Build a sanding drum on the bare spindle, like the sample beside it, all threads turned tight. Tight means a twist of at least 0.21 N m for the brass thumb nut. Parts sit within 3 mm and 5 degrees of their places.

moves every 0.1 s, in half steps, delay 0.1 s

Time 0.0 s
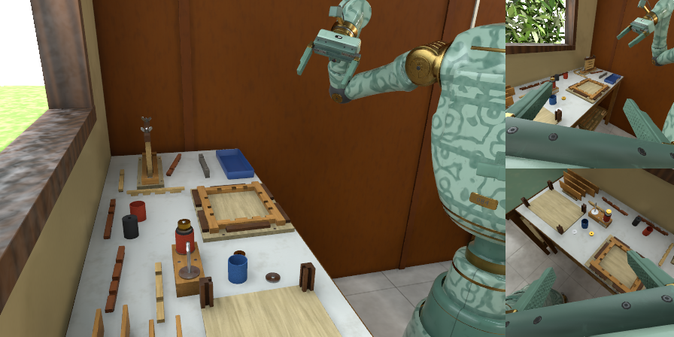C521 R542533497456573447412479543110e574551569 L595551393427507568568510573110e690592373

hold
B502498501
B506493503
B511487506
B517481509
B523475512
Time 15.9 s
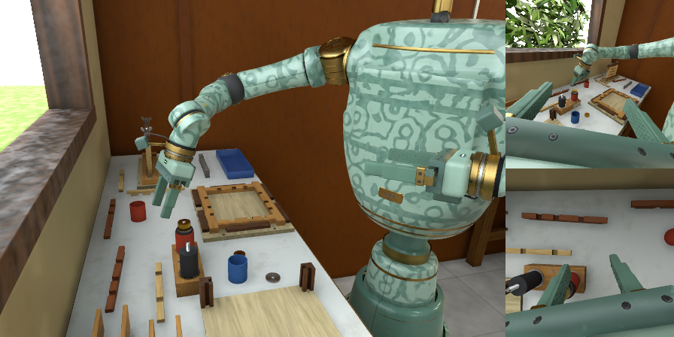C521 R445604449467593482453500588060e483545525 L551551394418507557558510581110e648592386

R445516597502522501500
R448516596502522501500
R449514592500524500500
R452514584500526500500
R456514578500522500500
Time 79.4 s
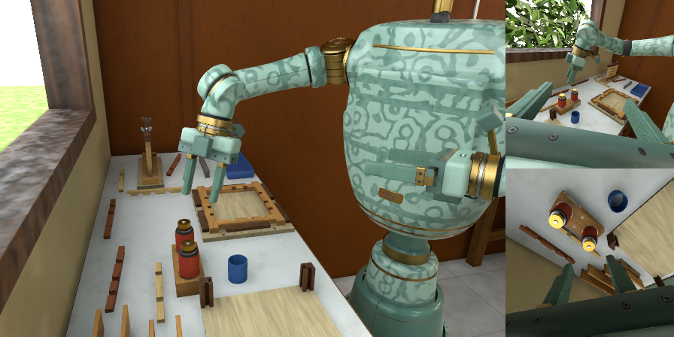C521 R473583421480595478593511465050e480542505 L551551394418507557558510581110e648592386

hold
hold
hold
hold
hold
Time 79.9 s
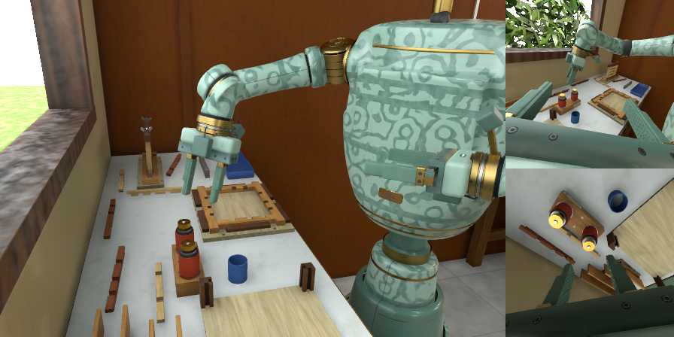C521 R473583421480595478593511465050e480542505 L551551394418507557558510581110e648592386

done
